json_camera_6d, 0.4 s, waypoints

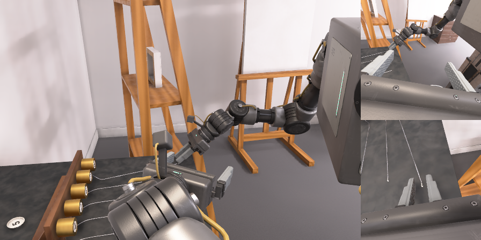R -5 143 1186, -74 66 13, -18 -38 91, 24. L 34 88 600, 39 -19 90, 91 19 -36, 110. Base. Camera 621, -3 -92 -39
{"right": {"position": [-0.005, 0.143, 1.186], "rotation": [-0.644, -0.653, -0.400, -0.179, -0.380, 0.908], "gripper": 0.024}, "left": {"position": [0.034, 0.088, 0.600], "rotation": [0.106, -0.963, -0.250, 0.914, 0.193, -0.357], "gripper": 0.110}, "base": [0.000, 0.000, 0.000]}

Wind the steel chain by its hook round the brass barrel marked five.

{"right": {"position": [-0.009, 0.160, 1.191], "rotation": [-0.643, -0.653, -0.400, -0.178, -0.380, 0.908], "gripper": 0.024}, "left": {"position": [0.034, 0.088, 0.600], "rotation": [0.106, -0.963, -0.250, 0.914, 0.193, -0.357], "gripper": 0.110}, "base": [0.000, 0.000, 0.000]}
